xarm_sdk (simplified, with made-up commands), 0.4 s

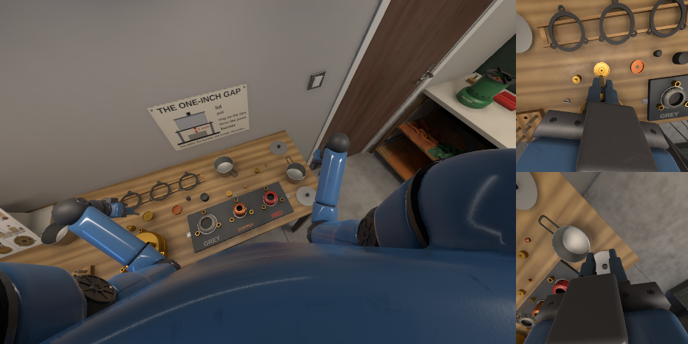R 444 -385 163, 16 -8 -98, -43 -90 0, 27. L 411 459 169, 28 -3 -96, -14 -99 -1, 11. Base. Camera 95 -14 859, 48 -11 -87, -22 -98 0
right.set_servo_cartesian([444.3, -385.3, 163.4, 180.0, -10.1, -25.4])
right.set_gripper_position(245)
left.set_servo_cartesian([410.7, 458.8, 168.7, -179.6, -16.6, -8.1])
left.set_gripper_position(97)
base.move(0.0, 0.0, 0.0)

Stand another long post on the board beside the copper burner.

right.set_servo_cartesian([444.0, -385.5, 163.5, 180.0, -10.1, -25.4])
left.set_servo_cartesian([430.6, 342.4, 171.0, -179.8, -17.4, -8.9])
left.set_gripper_position(0)
base.move(0.0, -0.2, 0.0)
